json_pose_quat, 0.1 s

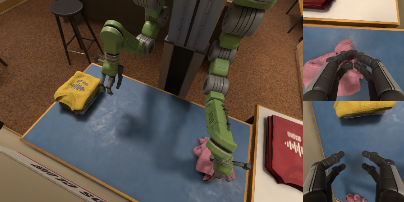R 426 -227 1020, 34 0 -94, -94 -1 -34, 43, tips 19 -30 147, 18 30 147, -18 29 147, -18 -30 147. L 536 395 905, 4 47 -88, 100 0 4, 0, tips 18 3 147, 18 -6 149, -18 -7 148, -18 8 148. Base. Camera 763 94 1615, -51 -17 -85, -40 91 6
{"right": {"position": [0.426, -0.227, 1.020], "rotation": [0.122, -0.700, 0.692, -0.122], "gripper": 0.043, "thumb": [0.019, -0.030, 0.147], "index": [0.018, 0.030, 0.147], "middle": [-0.018, 0.029, 0.147], "ring": [-0.018, -0.030, 0.147]}, "left": {"position": [0.536, 0.395, 0.905], "rotation": [0.159, -0.683, -0.688, -0.187], "gripper": 0.000, "thumb": [0.018, 0.003, 0.147], "index": [0.018, -0.006, 0.149], "middle": [-0.018, -0.007, 0.148], "ring": [-0.018, 0.008, 0.148]}, "base": [0.000, 0.000, 0.000]}

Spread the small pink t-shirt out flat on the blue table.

{"right": {"rotation": [0.122, -0.700, 0.693, -0.122], "middle": [-0.018, 0.030, 0.147]}, "left": {"position": [0.536, 0.394, 0.926], "rotation": [0.142, -0.683, -0.692, -0.188], "thumb": [0.018, -0.024, 0.129], "index": [0.018, 0.036, 0.118], "middle": [-0.018, 0.033, 0.119], "ring": [-0.018, -0.032, 0.119]}}
